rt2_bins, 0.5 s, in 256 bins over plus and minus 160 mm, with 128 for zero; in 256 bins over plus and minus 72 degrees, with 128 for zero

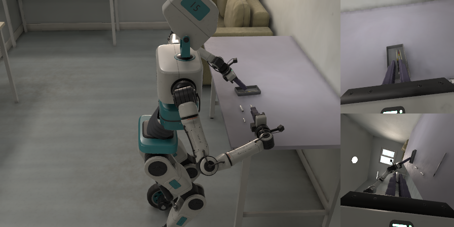R 420 -60 169, 0 100 0, 12 0 -99, 10. L 490 415 40, 70 6 -71, 9 -100 0, 14. Base. Camera -108 -1728 1244, 5 84 -54, 100 -6 0

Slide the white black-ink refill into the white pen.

0 128 128 128 128 128 128 255 128 78 150 128 127 126 164 128 128 128
